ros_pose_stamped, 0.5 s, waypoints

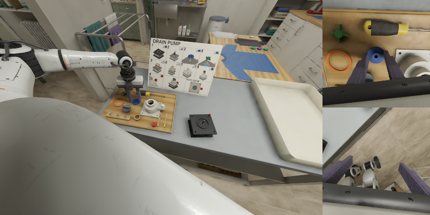R 321 -320 265, 0 0 -100, -50 -86 -1, 128. L 426 410 27, 0 0 -100, 52 -85 0, 42. Base. Head 32 52. Camera 133 40 527, 52 32 -79, 53 -85 0
right_pose: {position: {x: 0.3207, y: -0.3199, z: 0.2653}, orientation: {x: -0.965, y: 0.261, z: 0.000, w: 0.003}}
right_gripper: {position: 0.1280}
left_pose: {position: {x: 0.4257, y: 0.4096, z: 0.0268}, orientation: {x: 0.963, y: 0.271, z: -0.001, w: 0.001}}
left_gripper: {position: 0.0419}
base: {forward: 0.0000, left: 0.0000, turn_left: 0.000}
head: {pan: 0.558, tilt: 0.914}

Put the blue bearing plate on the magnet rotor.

right_pose: {position: {x: 0.3212, y: -0.3201, z: 0.2662}, orientation: {x: -0.965, y: 0.261, z: 0.000, w: 0.003}}
left_pose: {position: {x: 0.4257, y: 0.4096, z: 0.0308}, orientation: {x: 0.964, y: 0.267, z: 0.000, w: 0.000}}
left_gripper: {position: 0.0000}
base: {forward: -0.0001, left: 0.0000, turn_left: 0.000}
